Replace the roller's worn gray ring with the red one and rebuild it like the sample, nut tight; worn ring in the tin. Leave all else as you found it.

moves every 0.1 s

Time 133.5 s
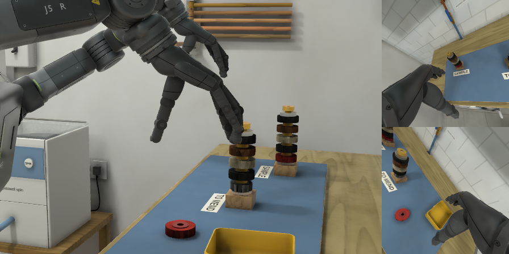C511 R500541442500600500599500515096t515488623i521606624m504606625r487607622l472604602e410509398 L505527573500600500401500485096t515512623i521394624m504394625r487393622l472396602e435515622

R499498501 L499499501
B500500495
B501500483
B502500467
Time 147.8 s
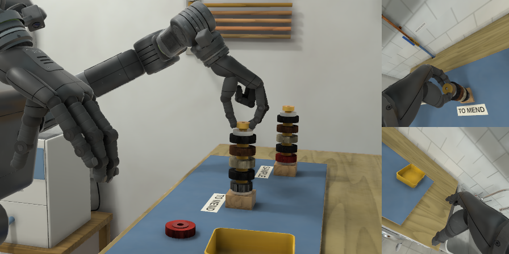C511 R461541395500600500596500473096t515488623i521606624m504606625r487607622l472604602e361508391 L525547507500600500401500487020t514471624i525435625m506436625r490459558l478459553e476514581

L499499500500440500500r500499498l500499498e495482444
L499499501500441500500e487477440
L499499501500441500500e484483436
L499498501500453500500t505476491m500510496r499499499
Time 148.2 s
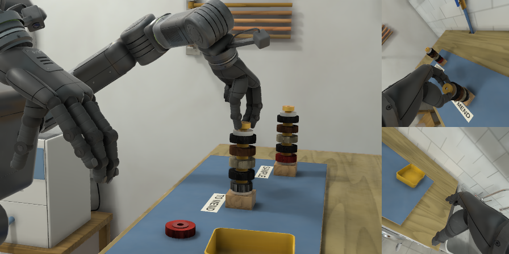C511 R461541394500600500596500473096t515488623i521606624m504606625r487607622l472604602e361509391 L525547506500600500446500416020t514471624i525435625m506436625r490458556l478459551e472506556

L499498501500476500500t505480494i497512496m500508497e495503472
Lt505481494r500498499
Lt504482494
Lt504481494m500507497r500499500
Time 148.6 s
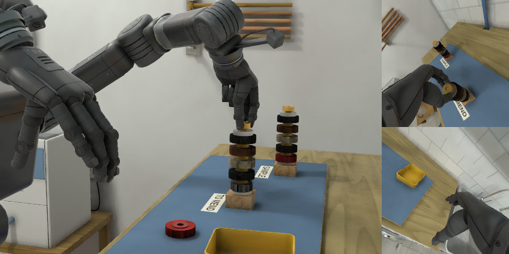C511 R461541395500600500596500473096t515488623i521606624m504606625r487607622l472604602e361508391 L525547507500600500457500410021t516471624i524435625m506436625r490457555l478458551e471507549

hold
hold
L499498501
hold
hold
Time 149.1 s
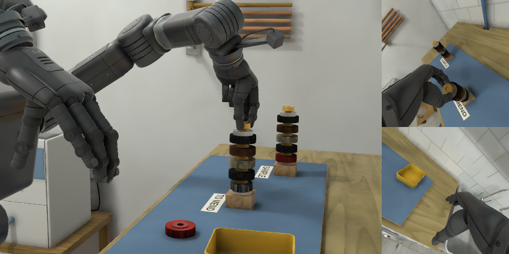C511 R461541395500600500596500473096t515488623i521606624m504606625r487607622l472604602e361509391 L525547506500600500457500410021t516471624i524435625m506436625r490457556l478458551e471507549

L499498501500504500500t501489497i499507498m500504498
L498498501500509500500t500499500i500501500m500501500
L499498502500515500500t500501500i500499500m500499500
L499498502500523500500t500501500i500499500m500498500
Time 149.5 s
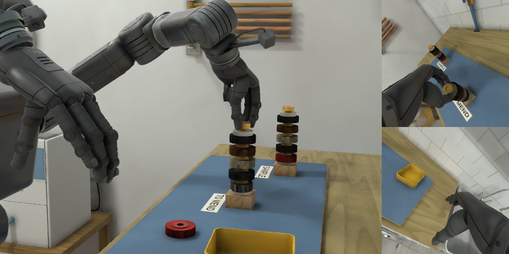C511 R461541395500600500596500473096t515488623i521606624m504606625r487607622l472604602e361509391 L525546506500600500442500419024t516473624i525433626m506435625r490457556l478458551e471506553

L499498502499538500500t500501500i500498500m500498500
L499499502499552500500t500502500i500498500m500497500e501495552
L499499502500557500500t499505500i499495500m500495500r500501502l500501502
L498499502500558500500t499504500r500502506l500501503
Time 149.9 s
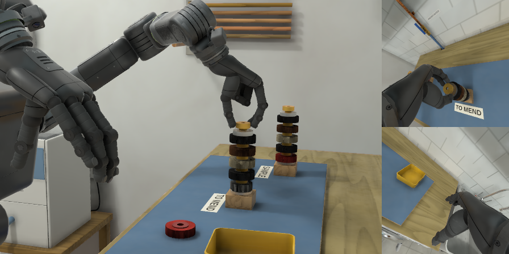C511 R461541395500600500596500473096t515488623i521606624m504606625r487607622l472604602e361508391 L525546507500600501401500483032t516477624i524430626m506430625r490458557l478459552e471504574

L499500501499558500500i499498500r500501504l501503504e504520549
L500500501499558500500r500503504l501501505
L500499502499556500500r500502504
L500499502499553500500l500499503
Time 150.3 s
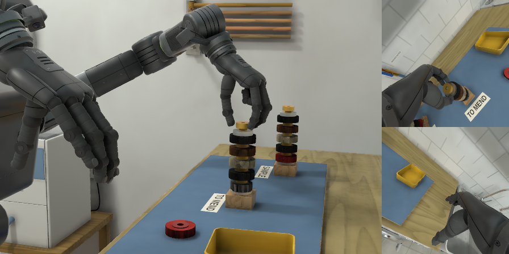C511 R461541395500600500596500473096t515488623i521606624m504606625r487607622l472604602e362509391 L525546507500600501422500563034t516478624i524429626m506428625r490461563l479461558e474515591

L500499501499551500500l500500502e515535502
L500499501500552500500r500500502e519542487
L500500502500554500500
L500501502500556500500r500499501
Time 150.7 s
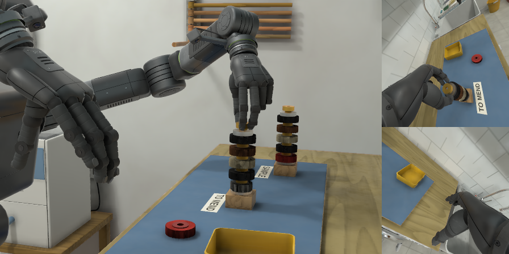C511 R462541395500600500596500473096t515488623i521606624m504606625r487607622l472604602e361509391 L525546507500600500491500600035t515478624i524429626m506428625r490461565l478461559e481530587

L499499501500545500500r500499501
L498499500500523500500
hold
L499499502500501499500
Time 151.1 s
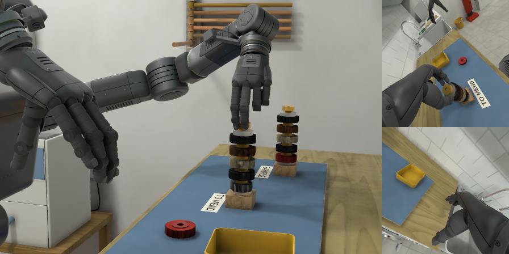C511 R461541394500600500596500473096t515488623i521606624m504606625r487607622l472604602e361509391 L525546507500600500522500598035t515478624i524429626m506428625r490460566l478461559e483531577

hold
hold
L500499501
Lt500498500i500503500m501501501
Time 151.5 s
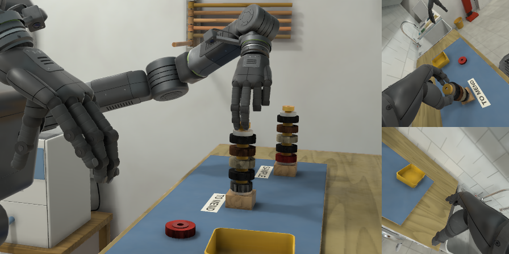C511 R461541395500600500596500473096t515488623i521606624m504606625r487607622l472604602e361509391 L525546507500600500522500598034t515478624i524429626m506428625r490460566l478461559e483531576

L499499502500499500500t500495500i500506500m501507501
L500499502500498500500i500506500m500505500
L500499502500497500500t499495500i500506500m500506500
L499499501500497500500t499496500m500505500
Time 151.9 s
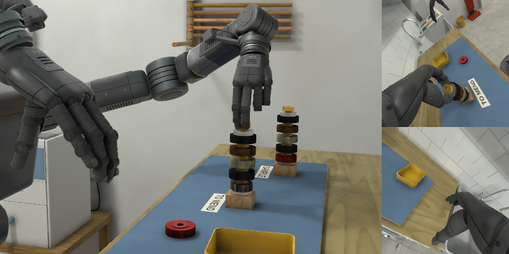C511 R461541395500600500596500473096t515488623i521606624m504606625r487607622l472604602e361509391 L525546507500600500519500598024t515474625i524435626m506434626r490460566l478461559e483531577

L499499501500497500500t500496499i500503499m500503499
L499500501500495500500t502485495i499507497m499507496r500500498l501500498
L499500501499488500500t503474491i498512496m499511494r500500497
L499499502499479500500t503472490i498513496m499513495r500500497l501500497e496497521
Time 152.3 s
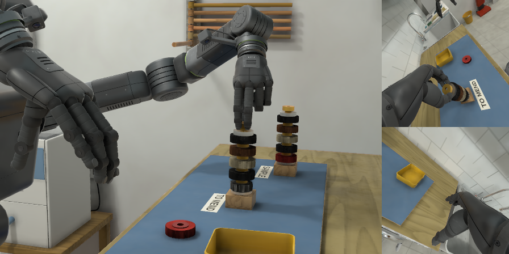C511 R461541394500600500596500473096t515488623i521606624m504606625r487607622l472604602e361509391 L525546507500600500505500600020t515471624i524437625m506435625r490460564l479461557e483532580

L499498502500466500500i498514496m500514495r500500497
L499498502500453500500r500500497l501500498
L499499501500448500500m500514494r500500497l500500498
L499499500500448500500t504474491i498512496r500500497l500500498
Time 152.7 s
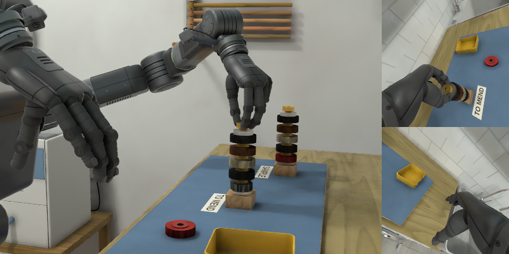C511 R461541395500600500596500473096t515488623i521606624m504606625r487607622l472604602e361509391 L525546507500600501441499581020t514471624i524438625m507435625r490460560l479461555e479527591

L499499500500447500500t504476492i498511496m499512495l500500498e491475499
L499499500499446500500t504477492i498510496r500499497l500499498
L499499500499444500500t504479493m499511496l500499498
L499499500500443500500t504478493i498510497e497475461
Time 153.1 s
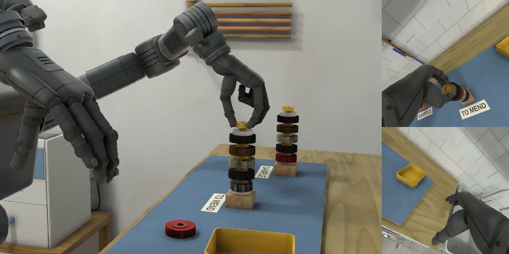C511 R461541395500600500596500473096t515488623i521606624m504606625r487607622l472604602e362509391 L525546507500600500401500511020t515472624i524438625m506435625r490459557l479460552e476517586

L499499501500441500500t504476492i498511497m500512495r499499499l500499499
L499499501500441501500e495481445
L499500500500441501500e488479439
L499500501500441501500t504477492i498511496m499512495r500499499e485484436
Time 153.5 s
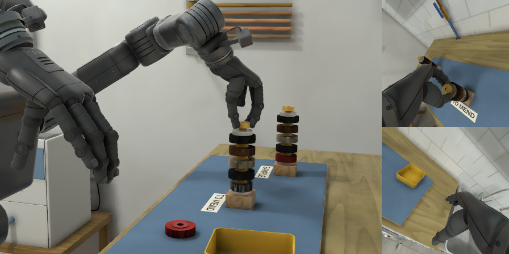C511 R461541395500600500596500473096t515488623i521606624m504606625r487607622l472604602e362509391 L525546506500600500428500430020t515472624i524438625m507435625r490458557l478459551e473507563

L499499501500450500500t504478493m499511495
L499498500500473500500e495504468
Lt504479493i498510497r500499499
Lt504477492i498511496
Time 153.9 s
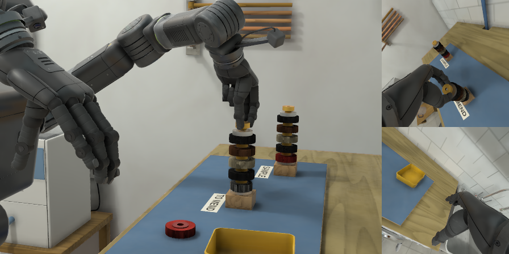C511 R462541395500600500596500473096t515488623i521606624m504606625r487607622l472604602e362509391 L526546506500600500457500410020t516472624i524437625m506436625r490457556l478459551e471507549

L498499502500500500500
Lt503476492m499512495
L499499501i498512496
Lt503479493i498510497m500510496
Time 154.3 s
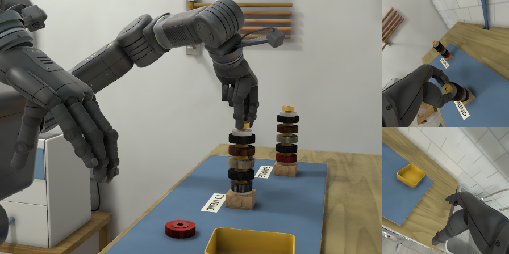C511 R461541395500600500596500473096t515488623i521606624m504606625r487607622l472604602e361509391 L525546506500600500457500410020t516472624i524437625m506436625r490457556l478459551e471507549

L499499502500503500500t501491498i499504499m500504499
L499499502500507500500t500501500i500499500m501500500
L499499501500514500500t500501500i500499500m500499500
L499499501500522500500t500501500i500499500m500498500
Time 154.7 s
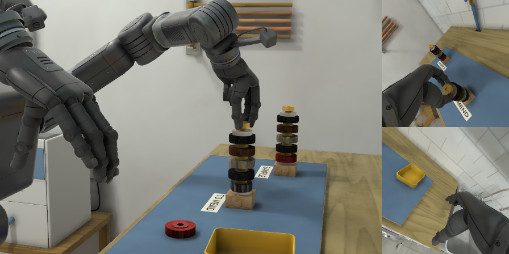C511 R461541395500600500596500473096t515488623i521606624m504606625r487607622l472604602e361509391 L525546506500600500443500418024t517474624i524435626m506434625r490457556l478459551e471506552

L500499502500536500500t499502500i500498500m500498500e500491535
L500499502499549500500t499504500i500495500m500496500r500500501
L498498502499557500500t499505500i500494500m500494500r500501502l500501504
L498499502499559500500t499503500m500496500r500502506l500501503e503511557
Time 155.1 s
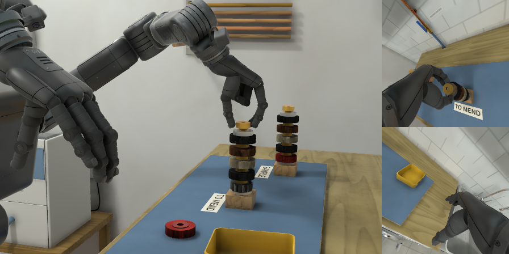C511 R461541395500600500596500473096t515488623i521606624m504606625r487607622l472604602e361508391 L525546507499600500402500479034t516478624i524430626m506429626r490458558l478459553e471504572

L499500502499558500500t499501500m500499500r500501504l501503504
L499499501499558500500l501501504e505524542
L500499501499556500500i499500500r500502503l501500504
L500499502499553500500t500499500r500502504
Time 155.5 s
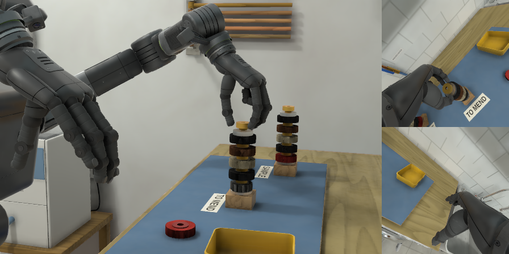C511 R461541395500600500596500473096t515488623i521606624m504606625r487607622l472604602e362509391 L525546507500600501420499560035t515479624i524429626m506429625r490460563l479461558e474514590

L500499502499551500500l500500502e514533505
Re499500500 L500499501499552500500r500500502e519542490
L501500502500554500500r500499501
L501501502500555500500r500499501
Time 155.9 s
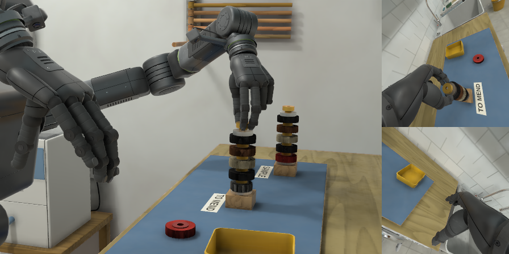C511 R461541395500600500596500473096t515488623i521606624m504606625r487607622l472604602e361509391 L526546507499600501487499599034t515478624i523429626m506429625r490460565l479461559e480529587

L499499501499548499500
L498499501499528499500
L498498501500509500500
L499499502
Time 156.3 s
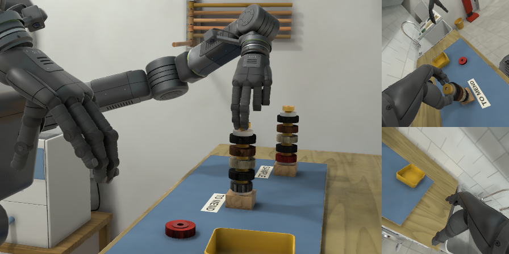C511 R461541395500600500596500473096t515488623i521606624m504606625r487607622l472604602e361509391 L525546507500600500522501598034t515478624i523429626m506429625r490460566l479461559e483531577

hold
Lt500496500i500504500m500504500
L500499501500499499500t500495500i500506500m500505500
L499499501500498499500t500495500i500506500m500506500
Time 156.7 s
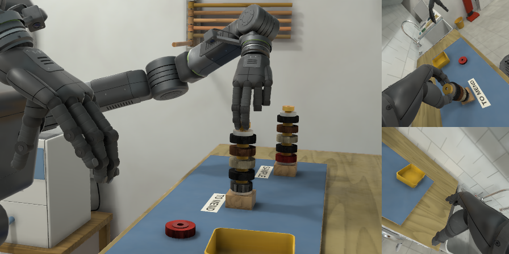C511 R461541395500600500596500473096t515488623i521606624m504606625r487607622l472604602e361509391 L526546507500600500521500598026t515474624i523433626m506432626r490460566l479461559e483531577

L499499502500497500500t500496500i500505500m500506500
L499499502500497500500t500498499i500502499m500501499
L499499501500497500500t501487496i499506498m500505497r500500498l500500499
L500499501500494500500t502476492i499510496m499510495r500500497l501500497
